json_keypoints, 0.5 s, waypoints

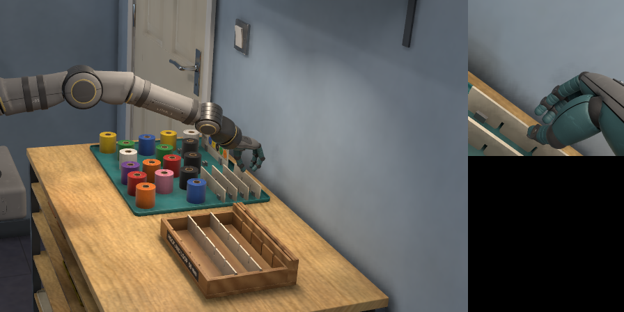R 753 -30 65, 19 21 -96, 98 -1 19, 14, tips 13 26 105, 18 53 106, 3 53 106. Base. Camera -74 -1741 803, 39 85 -35, 92 -39 7
{"arm": {"points": [730.8, -54.6, 180.0, 736.9, -29.6, 61.6, 770.0, -29.8, 68.1], "thumb": [12.6, 26.2, 104.8], "index": [18.0, 52.5, 105.5], "middle": [3.1, 52.5, 105.7]}, "base": [0.0, 0.0, 0.000]}

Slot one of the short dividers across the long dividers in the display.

{"arm": {"points": [733.9, -54.9, 151.8, 746.7, -30.0, 34.7, 766.3, -30.1, 38.5], "thumb": [12.7, 35.1, 104.9], "index": [18.1, 44.0, 105.7], "middle": [3.1, 43.3, 105.9]}}
